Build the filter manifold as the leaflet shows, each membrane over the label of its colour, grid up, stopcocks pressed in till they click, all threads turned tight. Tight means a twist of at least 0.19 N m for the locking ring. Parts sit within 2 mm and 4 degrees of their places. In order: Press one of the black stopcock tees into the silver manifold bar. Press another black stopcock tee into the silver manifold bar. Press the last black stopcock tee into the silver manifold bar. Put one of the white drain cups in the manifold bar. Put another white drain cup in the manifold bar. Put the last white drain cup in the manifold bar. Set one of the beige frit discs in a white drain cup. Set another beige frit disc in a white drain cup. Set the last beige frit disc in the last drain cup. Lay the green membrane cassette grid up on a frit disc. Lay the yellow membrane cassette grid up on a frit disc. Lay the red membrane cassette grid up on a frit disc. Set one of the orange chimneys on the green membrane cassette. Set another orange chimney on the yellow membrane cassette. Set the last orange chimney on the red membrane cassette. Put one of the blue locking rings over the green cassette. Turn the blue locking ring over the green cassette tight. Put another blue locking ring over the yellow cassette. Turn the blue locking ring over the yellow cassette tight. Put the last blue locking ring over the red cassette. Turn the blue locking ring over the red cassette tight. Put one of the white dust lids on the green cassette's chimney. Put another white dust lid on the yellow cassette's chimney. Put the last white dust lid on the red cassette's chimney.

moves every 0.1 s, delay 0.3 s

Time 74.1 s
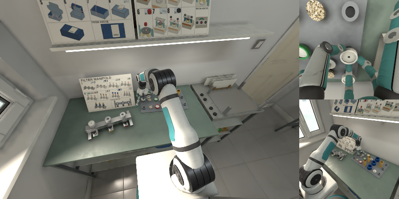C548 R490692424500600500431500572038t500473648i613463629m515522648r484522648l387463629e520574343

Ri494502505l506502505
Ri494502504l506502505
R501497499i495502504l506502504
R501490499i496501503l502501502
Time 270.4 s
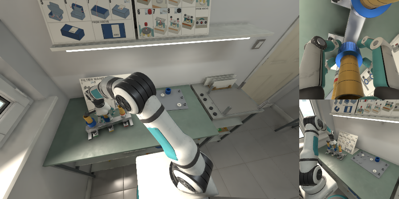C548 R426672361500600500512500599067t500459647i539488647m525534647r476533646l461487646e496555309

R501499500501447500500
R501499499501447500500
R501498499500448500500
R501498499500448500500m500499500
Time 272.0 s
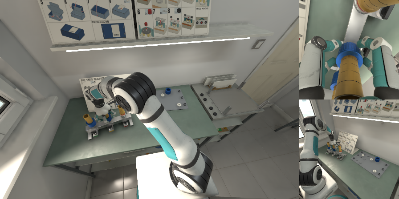C548 R426672361500600500480500402066t500459647i539488647m525533647r476533646l461487646e496556309

R501499499501457500500
R501499499501478500500
hold
hold
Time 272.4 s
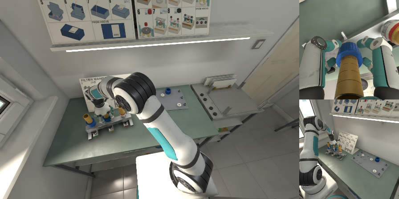C548 R426672361500600500554500416066t500459647i539488647m525533647r476533646l461487646e496556310

Rt500503500i496501500m498498500r502498500l502501500
Rt500505500i494502500m497497500r503497500l504502500
Rt500505500m497496500r502497500l504502500
Rt500505500i494502499m497496500r502496500l504502500
Rt500505500i499500499m497496500r502497500l504501500
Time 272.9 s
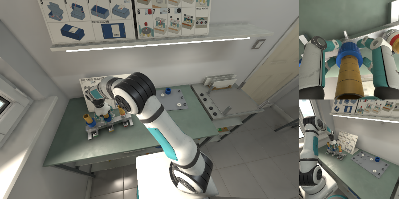C548 R426672361500600501563500423065t500460647i538488647m524532646r476533646l462487646e496556309

Rt500501500m499500500r502497500l504501500
Rt500502499i498501499m499499499r501500500l501500500
Rt500505498i492502498m496494498r503496498l505501498
Rt500508497i488504496m493491496r505493497l509503496
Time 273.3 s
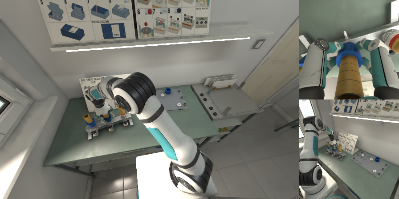C548 R426672361500600501563500422055t500466647i534489647m521529647r479529647l466489647e496556309

Ri489504497
R502498499500510500500
R502498499500530501500m495491497
R501498499500546501500i491504497
R501498499500552501500
R501498499499553500500
R501498499499553500500
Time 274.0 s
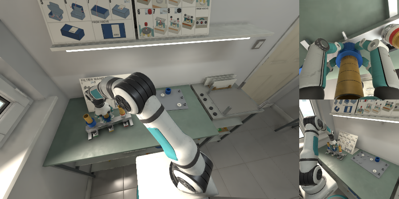C548 R426672361500600501546501411053t500466646i532489647m520528646r479528646l467490646e496555309

R501498499500553501500
R501498499501553501500
R501498499500553500500
R500498499500553500500
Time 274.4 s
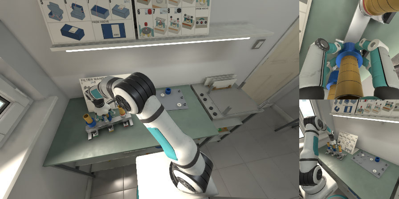C548 R426673361500600500461500408053t500466646i532489647m521528646r479529646l467490646e496555309

R500498499500553501500
R501498499500552501500
R501498500500552501500
R500498500501553500500
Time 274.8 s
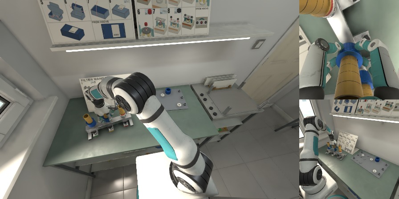C548 R426673361501600500411501454053t500466646i532489647m521528646r479528646l467490646e496556309

R501498500501553500500
R501498500500553501500
R501498500500553501500
R501498500500553500500
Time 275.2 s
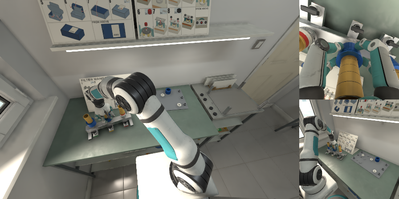C548 R426673361500600500405500530053t500466646i532489647m521528646r479528646l467490646e496556310

R501498500501553500500
R501497500501553500500
R501497500500552500500
R501498500500552500500
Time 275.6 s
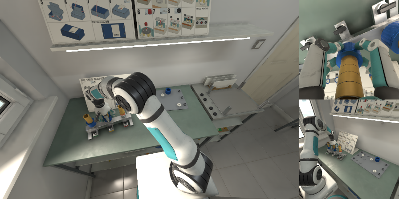C548 R426673361500600500463500593053t500466646i532489647m521528646r479528646l467490646e496556310

R501497500501553500500
R502497500501553500500
R502497500500553501500i491505497r504493498l508502498
R502497500500553501500
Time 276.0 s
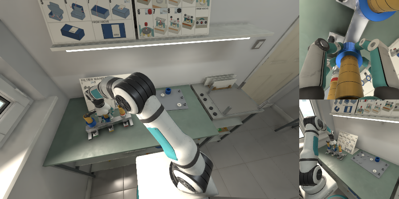C548 R426673361500600500530500595053t500466646i532489647m521528646r479528646l467490646e496556310

R502497500500553500500
R502497499500553500500
R502497499500552500500
R502497499500549500500
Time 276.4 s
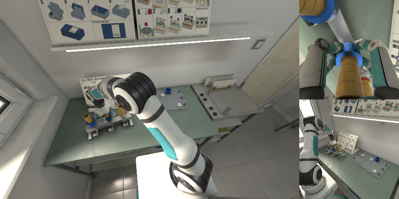C548 R426673361499600500589500545053t500466647i532489647m520528646r479528646l467489646e496555309

R501497499500531500500
R501497499500511500500
hold
hold
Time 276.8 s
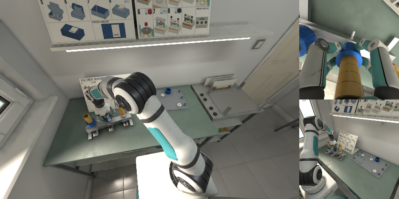C548 R426673361500600500594500465053t500466647i532489647m520528646r479528646l467489647e496555309

Rr506493497l509503497
hold
R501496499
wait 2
Rt500504499i495502498m498495498r503497498l504501498
Rt500499500i499500500m500499500r500499500l500499500
Ri501500500m500501500r499500500l499500500
Rt500499500r500501500
Rt500499500i501500500m500501500r500501500l499500500
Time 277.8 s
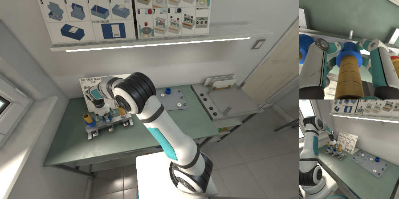C548 R426673361500600500592500462054t500466647i533490647m521529647r479528646l467489647e496556309

Rm501501500r499501500l499500500
R502499499t500495500i505498500m503504500r497504500l496498500
Rl496499500
Rm502502500r499503500
Rr500501500
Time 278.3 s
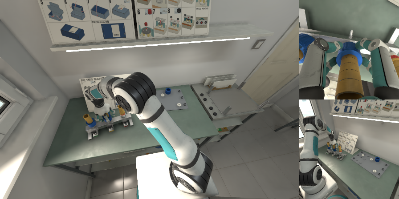C548 R426672361500600500592500462058t500464647i535489647m521530647r478530647l465489647e496555309

hold
hold
R501499499500489500500
R501499499500468500500
R501498499500453500500
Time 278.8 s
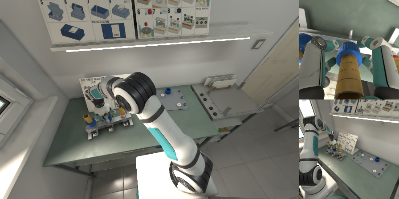C548 R426672361500600500592500462066t500459647i539487647m524533647r476533647l462488647e496555309

R501498499500449500500
R501499499500448500500
R501499499500448500500
R501499500500448500500
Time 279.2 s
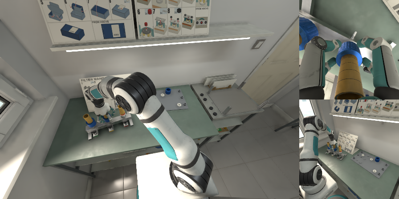C548 R426672361500600500600500501066t500459647i539487647m524533647r476533647l462488647e496555309

R501498500500448500500
R502499499500448500500
R501499499500448500500
R501499499500448500500
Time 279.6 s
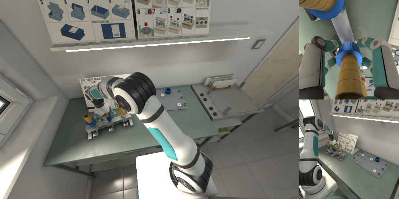C548 R426672361500600500570500571066t500459647i539487647m524533647r476533647l462488647e496556309

R501498499500448500500
R501498499500448500500
R501499499500448500500
R501499499500448500500
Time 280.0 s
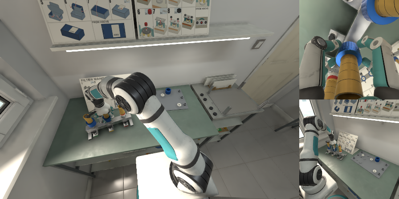C548 R426672361500600500500500600066t500459647i539487647m524533647r476533647l462488647e496556309

R502499499500448500500
R502499500500448500500
R501499500500448500500
R501499499500448500500
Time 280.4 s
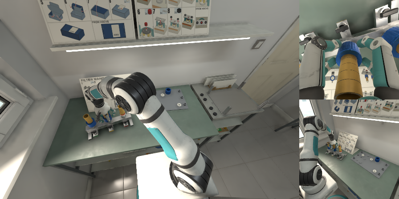C548 R426672361500600500430500571066t500459647i539487647m524533647r476533647l462488647e496555309

R501498499500448500500
R501498499500448500500
R501499499501448500500
R501499499501448500500
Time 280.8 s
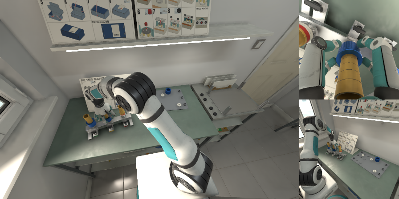C548 R426672361500600500400500501066t500459647i539487647m524533647r476533647l462488647e496555309

R501498499500448500500
R501498499500448500500
R501499499500448500500
R501499499500448500500
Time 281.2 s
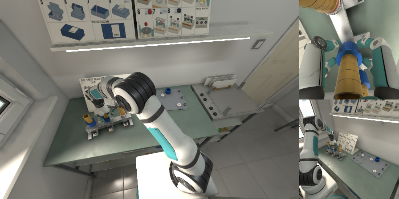C548 R426672361500600501435500424066t500459647i539487647m524533647r476533647l462488647e496555309

R501499499500454500500
R502499500500474500500
hold
hold
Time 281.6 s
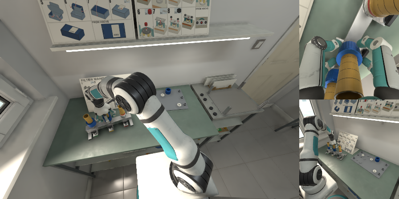C548 R426672361500600500506500400066t500459647i539487647m524533647r476533647l462488647e496555309

Rt500503500i496501500m498497500r502498500l503501500
Rt500506500i494502500m496495500r503496500l505502500
Ri494502500r503496500l505502500
Rt500506500i494502500m496495500r503496500l505502500
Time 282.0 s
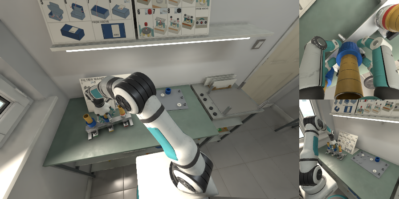C548 R426672361500600500521500402066t500459647i539487647m524533647r476533647l462488647e496555309

Rt500506500i494502500m496495500r503496500l502500500
Rt500502499i497501499m498497499r501498499l503501499
Rt500505497i493503496m496493496r504494497l508502497
Rt500507497i489504495m493490495r506491496l511504496
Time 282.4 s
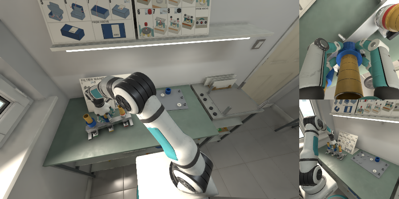C548 R426672361500600500520500402054t500466648i533489648m520529648r479529647l466489647e496555309

R501499499500506500500m494491496
R501498499500525500500
R501498499500543501500
R501498499501551501500m493492496
R501498499500552500500
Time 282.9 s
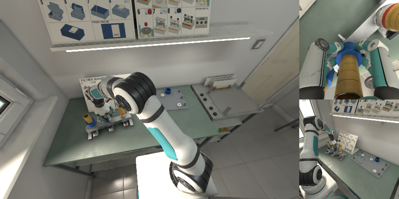C548 R426672361500600500517500401053t500466647i532489647m520528647r479529646l467490647e496555309

R500498499500552500500
R500498499500552500500
R501498499500552500500
R501498499500552501500
